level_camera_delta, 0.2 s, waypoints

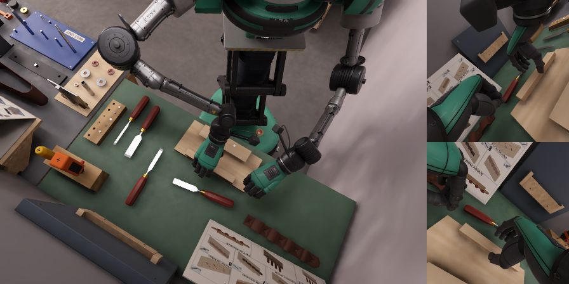R 24 845 208, -1 100 0, -48 -1 -88, 40, tips 15 19 125, 21 75 126, 3 74 126, -12 75 122, -27 76 110. L 143 821 141, -30 94 -18, 81 34 48, 0, tips 13 -50 121, 22 -49 125, 3 -49 124, -13 -51 122, -28 -53 110. Base. Camera 1732, 3 94 33, 100 -4 0

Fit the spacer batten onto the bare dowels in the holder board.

R500498501500500500498t500502500i500498500m501498500r500499500l500500500 L500500500t507470480i497521488m502510494r500499500 B500500500
